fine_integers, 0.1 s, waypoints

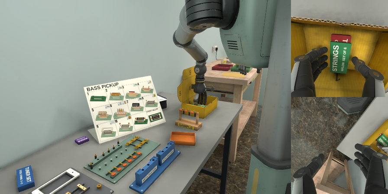R 526 -304 256, 0 0 -100, 9 100 0, 79, tips 0 -49 145, 23 48 147, 0 48 147, -23 48 147. L 594 -3 45, 2 -2 -100, -69 72 -3, 63, tips 0 42 145, 23 -39 146, 0 -39 146, -23 -39 147. Base. Camera -596 543 516, 94 -15 -31, -17 -98 -4
52551,-30377,25595,1339,31385,-28,7949,0,-4944,14516,2303,4788,14669,0,4775,14688,-2303,4789,14650,59382,-303,4485,-11593,29020,-395,6312,0,4184,14485,2303,-3896,14638,0,-3898,14642,-2303,-3897,14662,0,0,0

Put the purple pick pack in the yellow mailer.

52552,-30370,25605,1337,31373,-76,8017,0,-4985,14514,2303,4825,14668,0,4812,14687,-2303,4826,14649,58567,853,9485,-11502,29067,-330,6595,0,4272,14486,2303,-4098,14638,0,-4100,14642,-2303,-4099,14662,-6,-1,3
